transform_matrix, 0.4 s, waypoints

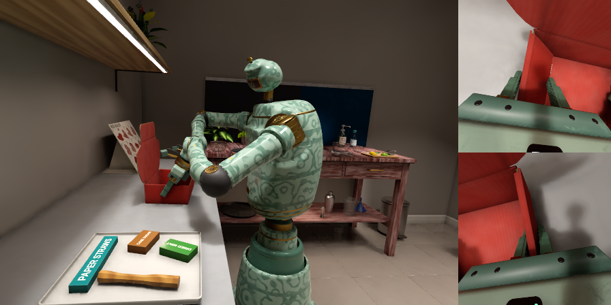R 480 -131 23, 47 -2 -88, -7 -100 -1, 16. L 503 93 48, 50 -6 -86, -9 -100 2, 52. Base. Camera 383 1104 384, -12 -98 -17, -99 11 5
right matrix: 0.879 -0.069 0.472 0.480 -0.065 -0.998 -0.025 -0.131 0.473 -0.009 -0.881 0.023; gripper: 0.016
left matrix: 0.859 -0.092 0.504 0.503 -0.070 -0.996 -0.061 0.093 0.507 0.017 -0.862 0.048; gripper: 0.052
base: 0.000 0.000 0.000

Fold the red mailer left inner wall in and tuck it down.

right matrix: 0.865 -0.071 0.497 0.483 -0.063 -0.997 -0.032 -0.133 0.498 -0.004 -0.867 0.011
left matrix: 0.865 -0.088 0.495 0.506 -0.070 -0.996 -0.054 0.106 0.497 0.012 -0.867 0.033; gripper: 0.028
